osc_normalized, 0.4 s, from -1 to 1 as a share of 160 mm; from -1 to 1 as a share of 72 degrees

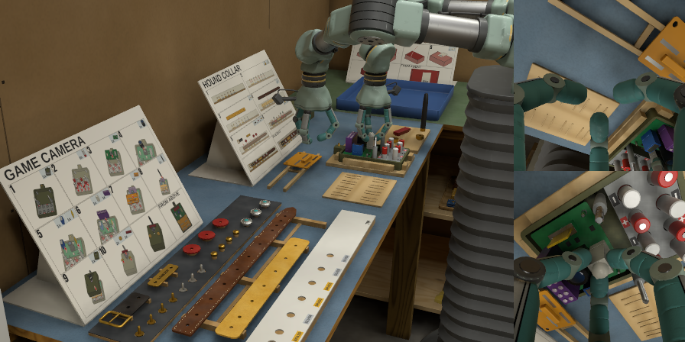R 452 -7 80, 1 -1 -100, -51 86 -2, 17, tips 0 -17 146, 14 8 146, -14 8 146. L 560 185 112, 0 0 -100, 86 -51 0, 27, tips 0 22 133, 18 -10 132, -18 -11 133. Base. Camera 70 1642 663, 37 -85 -38, -92 -40 0

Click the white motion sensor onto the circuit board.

[0.000, 0.002, -0.058, 0.000, 0.000, 0.000, 0.98, 0.000, 0.000, 0.000, 0.000, 0.000, 0.000, 0.000, 0.000, 0.000, 0.000, 0.000, 0.000, 0.000, 0.000, 0.000, 0.62, 0.000, 0.000, 0.000, 0.000, 0.000, 0.000, 0.000, 0.000, 0.000, 0.000, 0.000, 0.000]
